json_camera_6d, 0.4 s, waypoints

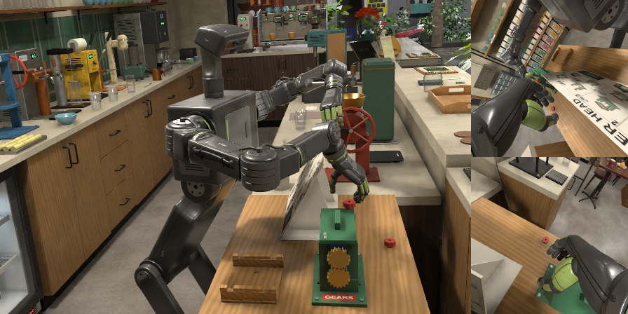R 327 105 1559, -13 80 59, 98 20 -4, 55, tips 15 12 124, 21 82 126, 4 81 125, -12 82 122, -28 84 109. L 337 -97 1808, 24 96 13, 50 -23 83, 25, tips 15 -27 124, 21 -67 126, 3 -67 125, -13 -67 121, -27 -69 109. Base. Camera 767, -7 -96 -28
{"right": {"position": [0.327, 0.105, 1.559], "rotation": [0.151, -0.570, 0.807, 0.980, 0.196, -0.045], "gripper": 0.055, "thumb": [0.015, 0.012, 0.124], "index": [0.021, 0.082, 0.126], "middle": [0.004, 0.081, 0.125], "ring": [-0.012, 0.082, 0.122], "little": [-0.028, 0.084, 0.109]}, "left": {"position": [0.337, -0.097, 1.808], "rotation": [-0.832, 0.135, 0.538, 0.501, -0.234, 0.833], "gripper": 0.025, "thumb": [0.015, -0.027, 0.124], "index": [0.021, -0.067, 0.126], "middle": [0.003, -0.067, 0.125], "ring": [-0.013, -0.067, 0.121], "little": [-0.027, -0.069, 0.109]}, "base": [0.000, 0.000, 0.000]}

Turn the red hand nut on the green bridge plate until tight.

{"right": {"position": [0.300, 0.121, 1.515], "rotation": [0.151, -0.568, 0.809, 0.980, 0.194, -0.046], "gripper": 0.055, "thumb": [0.015, 0.011, 0.124], "index": [0.021, 0.082, 0.125], "middle": [0.004, 0.082, 0.125], "ring": [-0.012, 0.081, 0.122], "little": [-0.027, 0.083, 0.109]}, "left": {"position": [0.337, -0.097, 1.808], "rotation": [-0.832, 0.136, 0.538, 0.501, -0.234, 0.833], "gripper": 0.025, "thumb": [0.015, -0.027, 0.124], "index": [0.021, -0.067, 0.126], "middle": [0.003, -0.067, 0.125], "ring": [-0.013, -0.068, 0.122], "little": [-0.028, -0.069, 0.109]}, "base": [0.000, 0.000, 0.001]}
